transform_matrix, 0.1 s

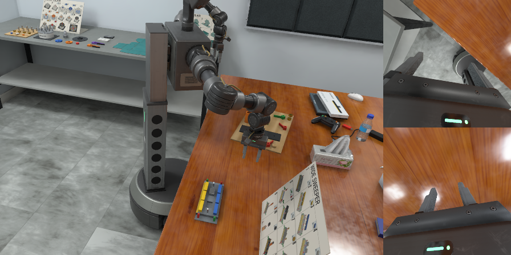R 253 -573 94, 0 0 -100, -83 55 0, 52. L 401 477 192, 0 0 -100, 0 -100 0, 110. Base. Camera -354 -1651 975, 23 82 -53, 97 -23 7
right matrix: -0.553 -0.833 -0.001 0.253 -0.833 0.553 -0.005 -0.573 0.005 -0.002 -1.000 0.094; gripper: 0.052
left matrix: 1.000 0.000 0.000 0.401 0.000 -1.000 0.000 0.477 0.000 0.000 -1.000 0.192; gripper: 0.110
base: 0.000 0.000 0.000

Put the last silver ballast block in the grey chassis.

right matrix: -0.407 -0.913 -0.001 0.277 -0.913 0.407 -0.005 -0.557 0.005 -0.001 -1.000 0.094
